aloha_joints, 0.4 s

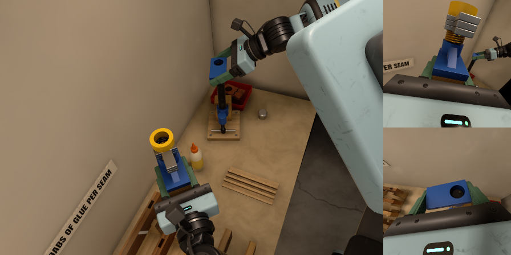R joints 125 55 -103 104 69 -34 -146, 640 -209 311, 72 42 -55, 51 -86 1, 86. L joints 83 63 -63 138 5 -38 74, 510 143 376, 83 -56 0, -56 -83 1, 46. Torso joints 444. Base. Camera 238 327 903, 45 -43 -78, -80 -58 -13
[1.450, 1.101, -1.095, 2.406, 0.089, -0.664, 1.299, 0.41, 2.184, 0.953, -1.791, 1.820, 1.197, -0.600, -2.553, 0.78, 0.444, 0.000, 0.000, 0.000]

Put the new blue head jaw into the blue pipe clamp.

[1.451, 1.102, -1.093, 2.407, 0.089, -0.664, 1.300, 0.31, 2.022, 0.948, -1.792, 1.814, 0.970, -0.512, -2.427, 0.66, 0.445, 0.000, 0.000, 0.000]
